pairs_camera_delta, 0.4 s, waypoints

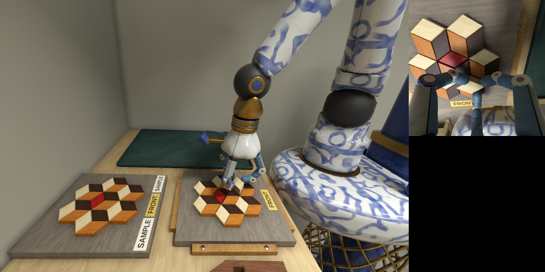R 79 119 479, -7 91 41, 53 -32 79, 26, tips 0 -23 133, 14 8 131, -20 12 132. Base. Camera 338, 5 -91 -41

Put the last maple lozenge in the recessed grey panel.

position x=+0 y=+8 z=+4 rotation rx=-0.1 ry=+0.0 rz=+0.0 grip=-15 thumb thumb_x=+0 thumb_y=+3 thumb_z=-2 index index_x=+0 index_y=+0 index_z=+0 middle middle_x=+3 middle_y=-5 middle_z=-3 | base forward=+0 left=+1 turn_left=+0.0
